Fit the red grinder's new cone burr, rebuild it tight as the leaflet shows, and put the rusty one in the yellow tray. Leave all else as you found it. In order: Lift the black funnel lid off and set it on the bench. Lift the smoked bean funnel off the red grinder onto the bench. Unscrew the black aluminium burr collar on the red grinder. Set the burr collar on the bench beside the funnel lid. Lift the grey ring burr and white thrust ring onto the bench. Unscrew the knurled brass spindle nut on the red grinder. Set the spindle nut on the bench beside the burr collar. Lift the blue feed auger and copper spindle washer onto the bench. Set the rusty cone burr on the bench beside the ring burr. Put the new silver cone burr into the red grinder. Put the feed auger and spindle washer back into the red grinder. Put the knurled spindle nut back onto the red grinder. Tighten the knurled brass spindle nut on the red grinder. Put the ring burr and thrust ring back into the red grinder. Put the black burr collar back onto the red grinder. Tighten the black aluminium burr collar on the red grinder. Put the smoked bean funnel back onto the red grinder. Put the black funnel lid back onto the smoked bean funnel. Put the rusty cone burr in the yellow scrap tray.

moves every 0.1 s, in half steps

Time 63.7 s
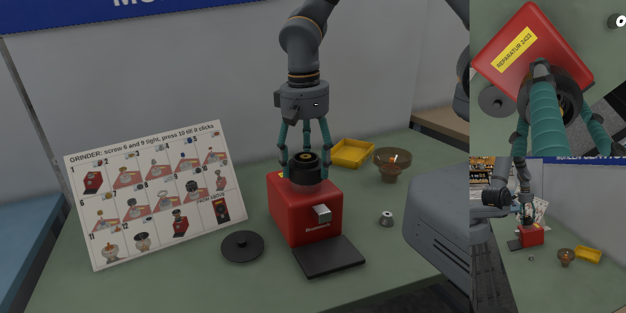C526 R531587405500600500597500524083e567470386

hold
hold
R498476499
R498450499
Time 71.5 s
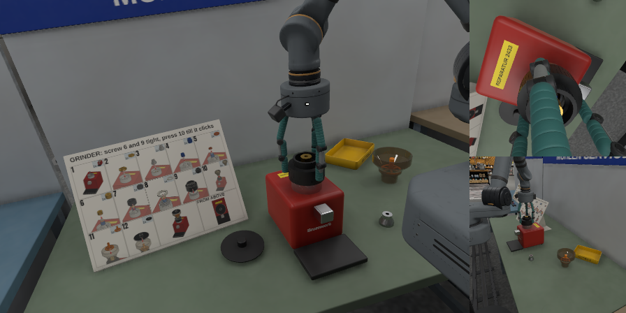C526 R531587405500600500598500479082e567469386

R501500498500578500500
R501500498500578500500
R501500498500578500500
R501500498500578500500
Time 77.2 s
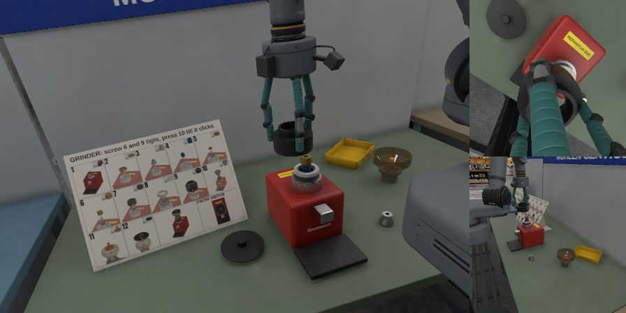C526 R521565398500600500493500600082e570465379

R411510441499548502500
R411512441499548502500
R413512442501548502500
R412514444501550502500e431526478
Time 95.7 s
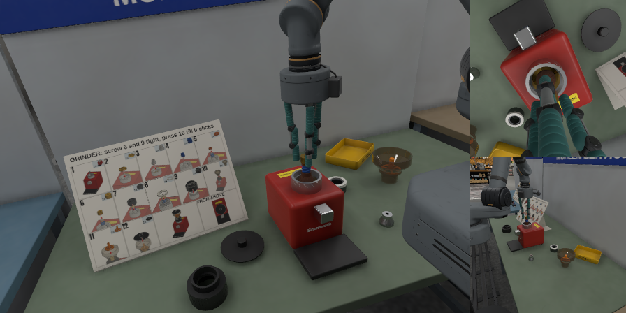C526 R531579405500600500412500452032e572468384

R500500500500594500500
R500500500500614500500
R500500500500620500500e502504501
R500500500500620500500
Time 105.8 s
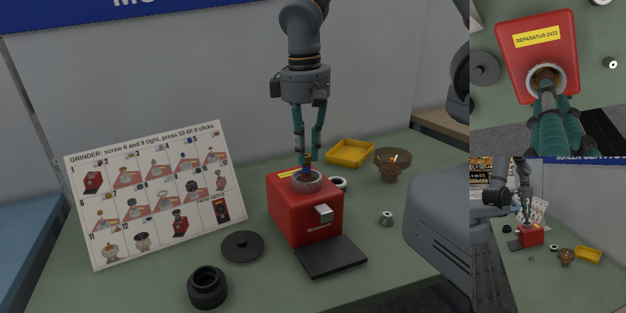C526 R531579405500600500559500580022e571466384

R501500498498380499500
R501500498501382498500
R501500498501382498500
R501500498501382498500
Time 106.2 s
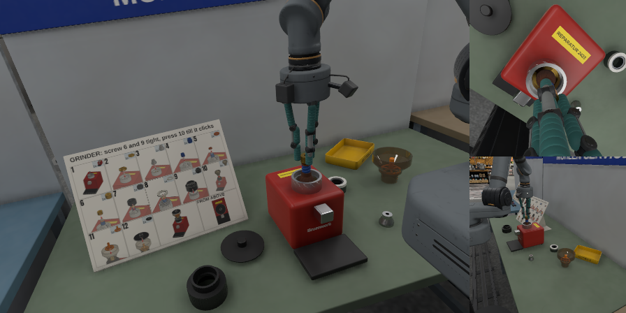C526 R531579405500600500474500597022e572467384

R500500500501380498500
R500500500501380498500
R500500500501382498500
R500500500501382498500
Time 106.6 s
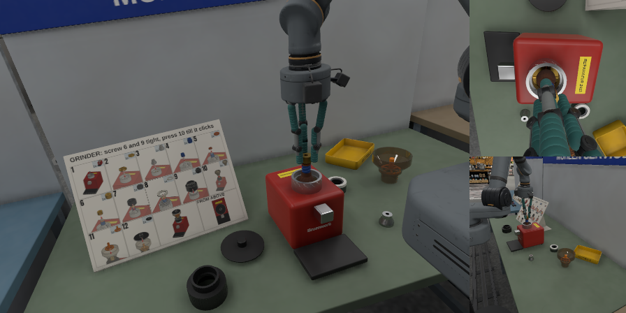C526 R531579405499600500408500539022e572467384

R500500500501382498500
R500500500501382498500
R500500500501388498500
R500500500501432498500
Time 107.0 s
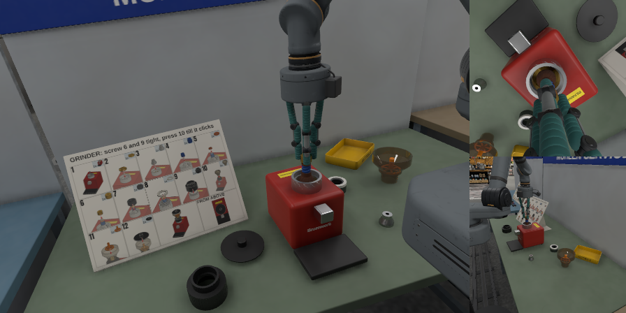C526 R531579405500600500407500464022e572468384

R500500500500474500500
hold
hold
R500500500500502500510
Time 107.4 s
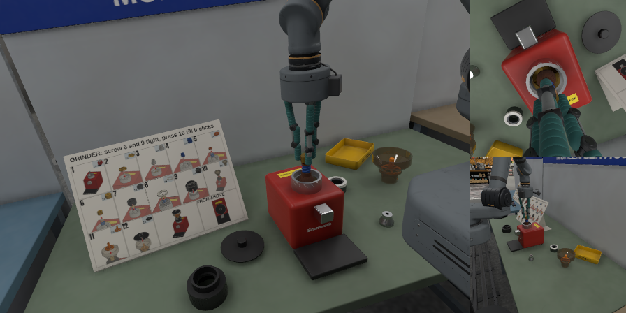C526 R531579405500600500416500445022e572468384

hold
hold
hold
R500500500500508500500
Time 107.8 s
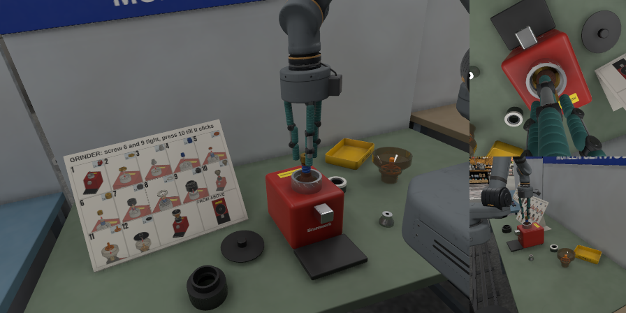C526 R531579405500600500416500446033e572468384

R500500500500548500500
R500500500500594500500
R500500500500614500500
R500500500500620500500
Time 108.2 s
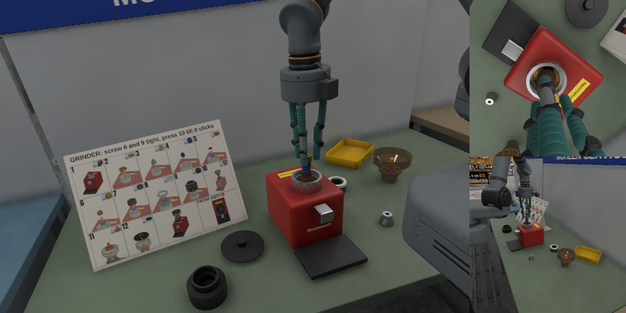C526 R531579405500600500400500502033e572467384

R500500500500618500500
R500500500500620500500
R500500500501620498500e500502500
R500500500501618498500
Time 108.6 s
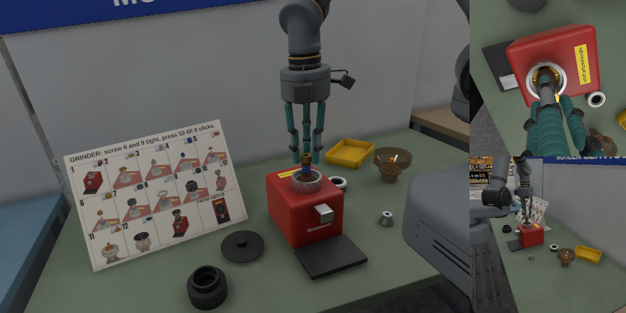C526 R531579405500600500439500579033e572467384

R500500500502618501500
R500500500502618501500
R500500500500618500500
R500500500499618502500
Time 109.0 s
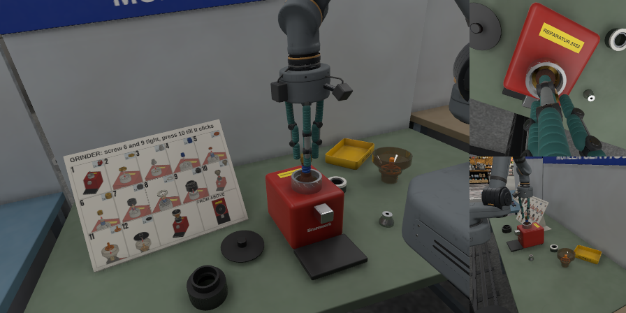C526 R531579405501600500513500599033e571467384

R500500500502618501500
R500500500502618501500
R498500499500620500500
R500500500500620500500
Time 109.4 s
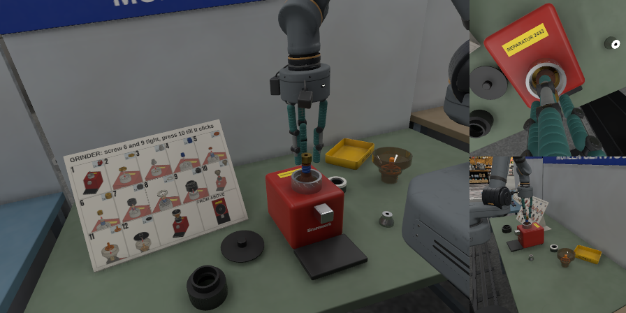C526 R531579405500600500591500542033e570466383

R500500500502618501500
R500500500502618501500
R500500500500620500500
R500500500500618500500
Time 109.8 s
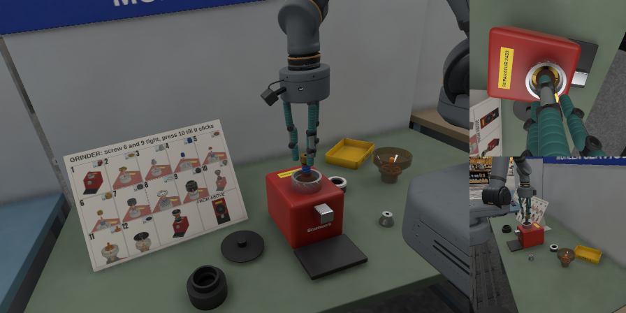C526 R531579405500600500589499455033e569466383

R500500500502618501500e501498498
R500500500502610501482
R502500501502570501500
R500500500500524500500
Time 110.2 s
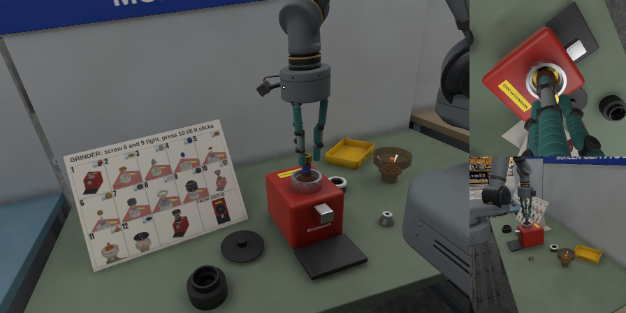C526 R531579405500600500535500406027e569465383

hold
R500500500
hold
hold
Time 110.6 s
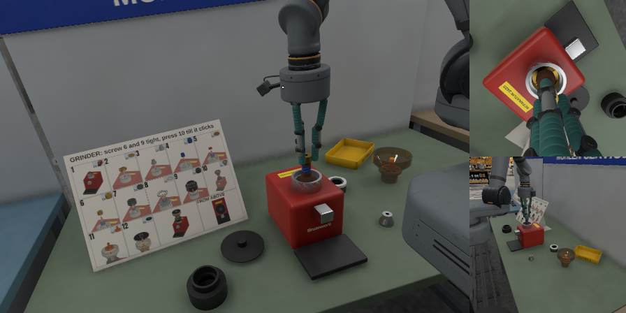C526 R531579405500600500534500406023e569465383

hold
R500500500500492500500
R500500500500450500500
R500500500500406500500
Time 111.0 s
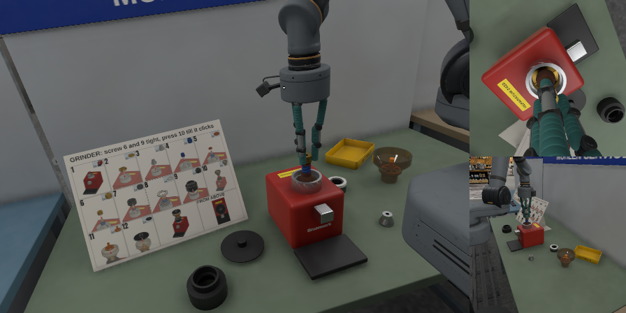C526 R531579405500600500549500413023e569465383

R500500500500386500500
R500500500500380500500
R500500500500382500500
R500500500500382500500
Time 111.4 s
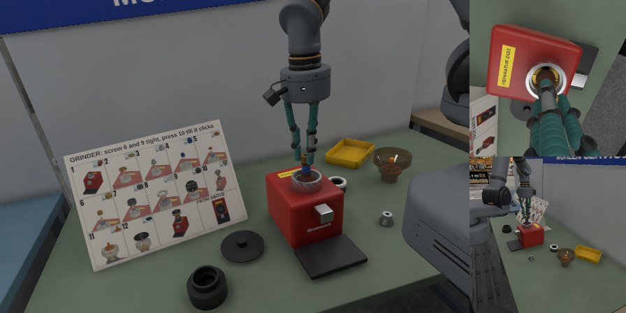C526 R531579405500600500598500482023e570466383

R498500499500380500500
R498500499501380498500
R498500499501380498500
R498500499499382498500
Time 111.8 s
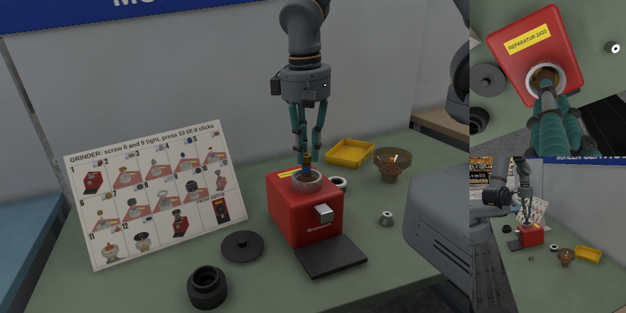C526 R531579405500600500576500565023e571466383

R498500499498380499500
R498500499500382500500
R499500498500382500500
R501500498500380500500
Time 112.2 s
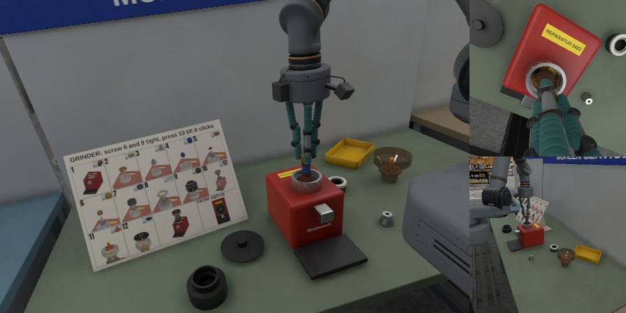C526 R531579405500600500496500600023e571467384

R501500498501382498500
R501500498501382498500
R501500498498382499500
R501500498499380498500
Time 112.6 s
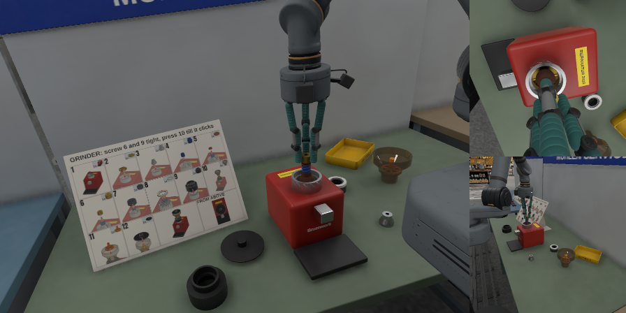C526 R531579405500600500419500559023e572467384

R501500498501382498500
R501500498500380500500
R501500498500380500500
R500500500501390498500
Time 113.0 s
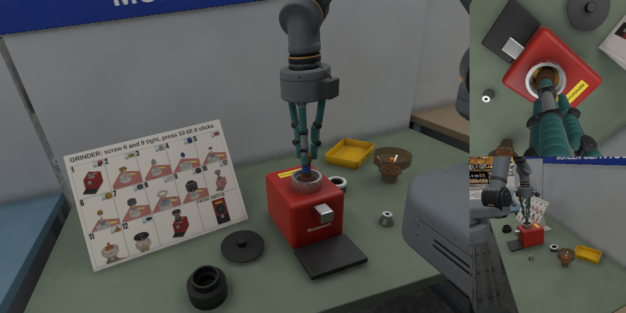C526 R531579405500600500403500474023e572467384

R500500500500430500500
R500500500500476500500
hold
hold
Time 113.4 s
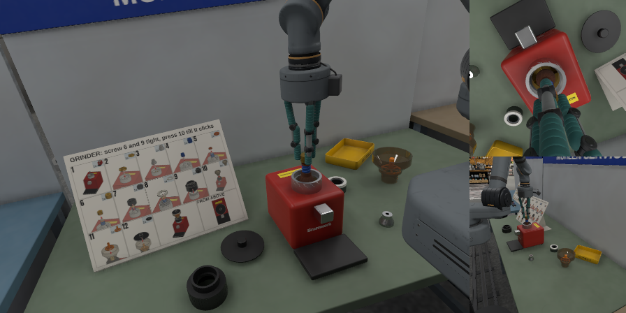C526 R531579405500600500416500446023e572468384

R500500500500500500510
R500500500500500500509
hold
hold
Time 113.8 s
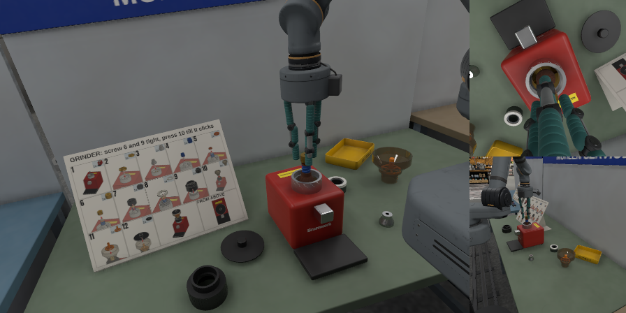C526 R531579405500600500416500446032e572468384

R500500500500526500500
R500500500500572500500
R500500500500604500500
R500500500500616500500
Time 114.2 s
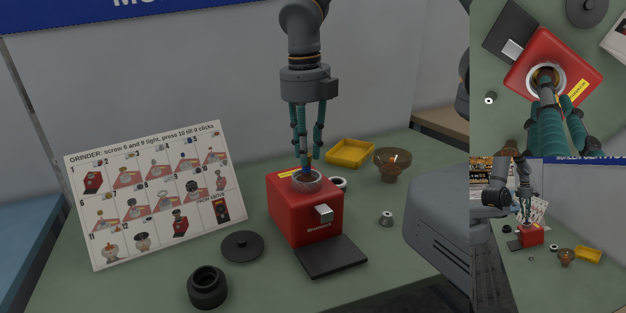C526 R531579405500600500400500500032e572467384

R500500500500616500500
R500500500500616500500
R500500500500616500500
R500500500500614500500e504502501
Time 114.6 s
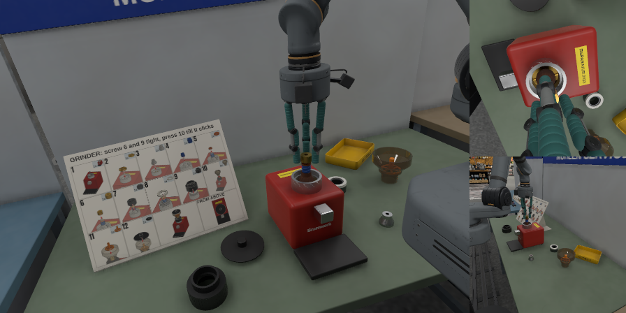C526 R531579405500600500436500577032e571467384

R500500500500616500500
R502500501500616500500
R500500500502616501500
R498500499502614501500
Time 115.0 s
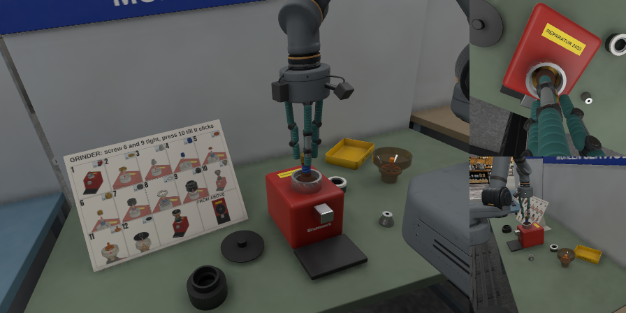C526 R531579405500600500507500600032e571467384

R500500500500616500500
R500500500500616500500
R500500500500616500500
R501500498502616501500
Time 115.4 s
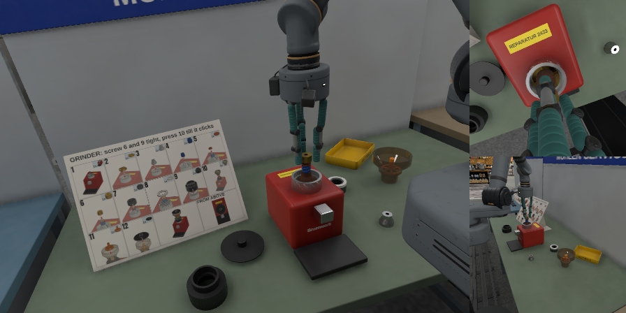C526 R531579405501600500581500558032e570466384

R500500500502614501500
R500498500502616501500
R500500500500616500500
R500500500500616500500
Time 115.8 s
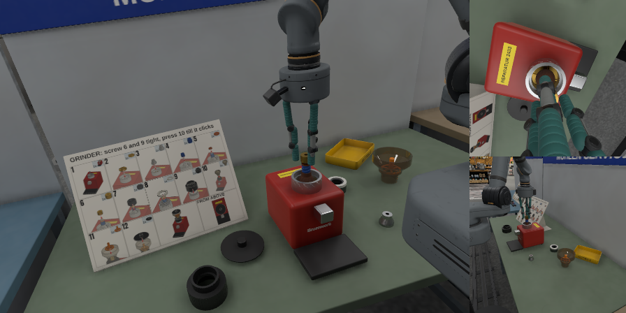C526 R531579405500600499594499465032e570466383

R500500500502616501500
R500500500502616501500
R500500500502616501500
R500500500500618500500
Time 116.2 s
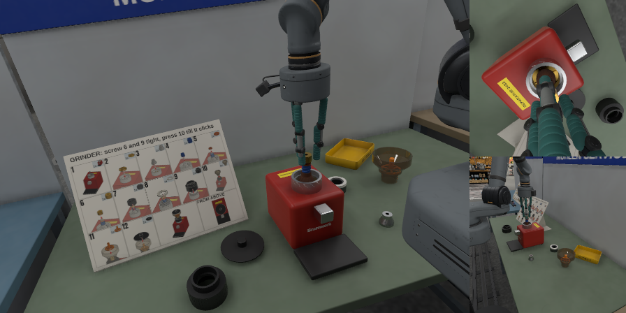C526 R531579405500600500533500406032e569465382

R500500500500588500483
R500500500500542500500
hold
hold
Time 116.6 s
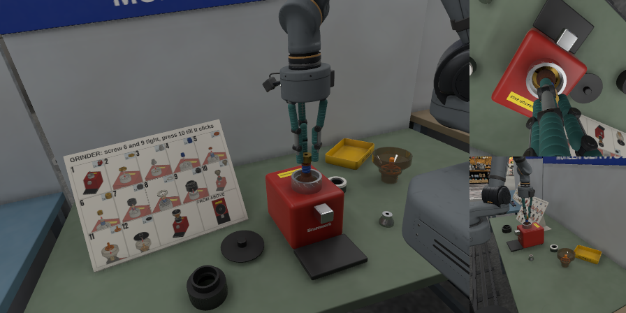C526 R531579405500600499503499400024e568465382

hold
hold
hold
hold
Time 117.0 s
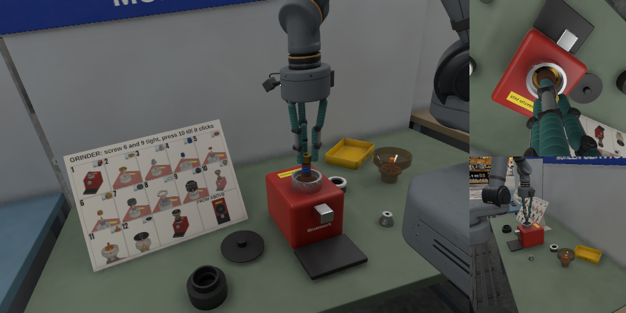C526 R531579405500600499504499400023e568465382

hold
hold
R498500499500452500500
R498498499500404500500
R498498499500386500500
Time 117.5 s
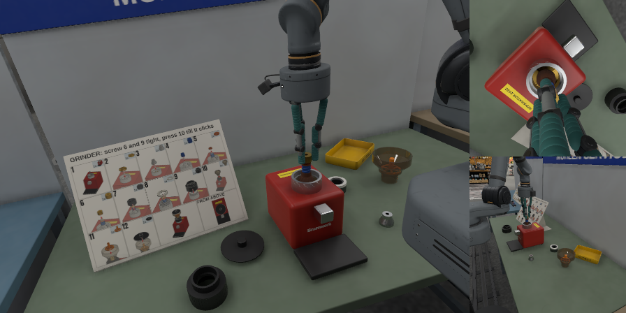C526 R531579405500600499528499404023e568465382

R498498499500384500500
R499498498500384500500
R499498498500384500500
R501498498500384500500
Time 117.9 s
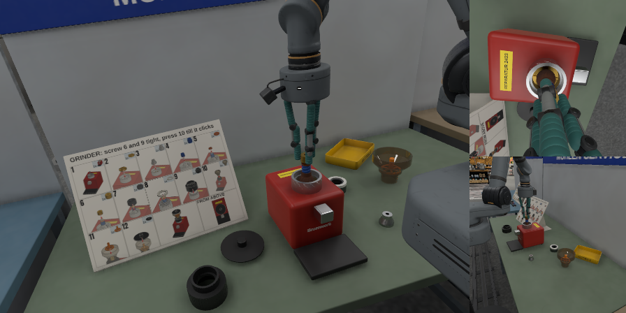C526 R531579405500600500595500470023e569465383

R501498498500384500500
R501496498500386500490
R501496498500386500500
R501496498501384498500
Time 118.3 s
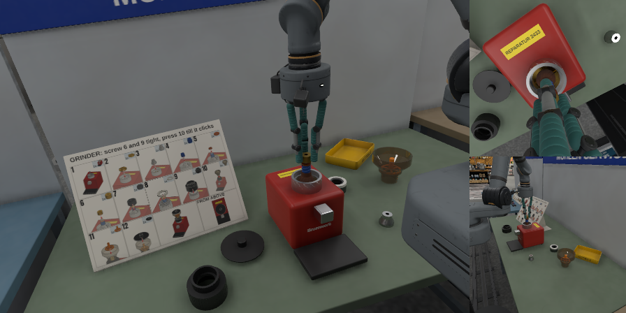C526 R531579405500600500584500554023e571466383

R501496498501384498500
R501496498501384498500
R501496498501384498500
R500494500501384498500
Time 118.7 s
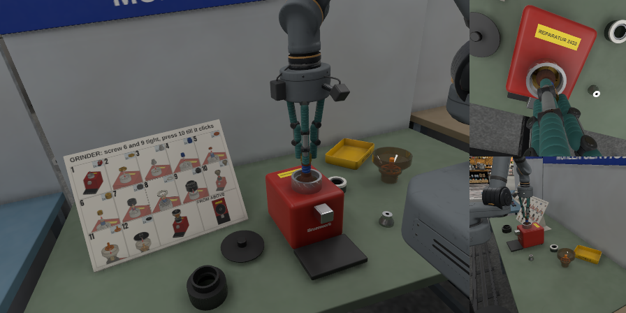C526 R531578405500600500513500599022e571466383

R500494500501384498500
R500494500501384498500
R500494500501382498500
R500494500501384498500
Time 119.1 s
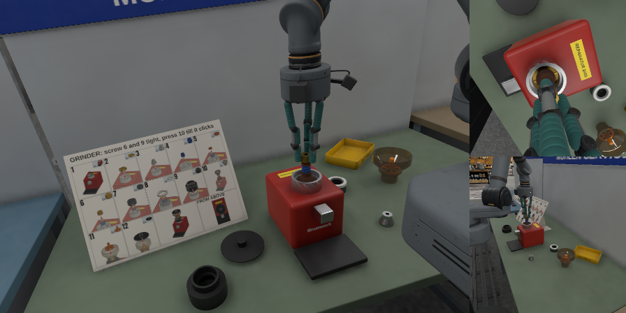C526 R531578405500600500440500580022e572467384

R500494500501384498500
R500494500501384498500
R500492500501384498500
R500492500501384498500
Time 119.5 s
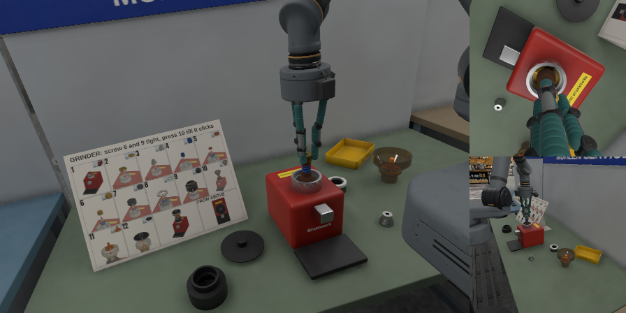C526 R531578405500600499400500495022e572467384

R500492500500392500500
R500496500500432500500
hold
hold
